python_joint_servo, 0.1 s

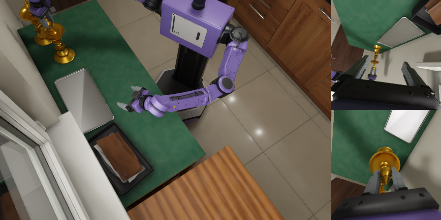R joints 146 63 37 55 64 128 -159, 477 -617 291, 0 1 -100, 99 12 0, 34. L joints 87 15 110 57 -34 -86 -32, 610 -63 259, -8 -81 -58, 100 -9 -1, 93. Torso joints 695. Base. Camera 1030 296 1335, -38 -15 -91, -49 87 7
right.servo_j([2.544, 1.092, 0.641, 0.956, 1.112, 2.231, -2.779])
right.gripper.move(0.034)
left.servo_j([1.514, 0.258, 1.921, 0.993, -0.586, -1.497, -0.554])
left.gripper.move(0.093)
torso.move(0.695)
base.move(0.000, 0.000, 0.000)

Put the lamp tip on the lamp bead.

right.servo_j([2.540, 1.097, 0.635, 0.929, 1.110, 2.229, -2.784])
right.gripper.move(0.023)
left.servo_j([1.514, 0.259, 1.921, 0.995, -0.586, -1.497, -0.554])
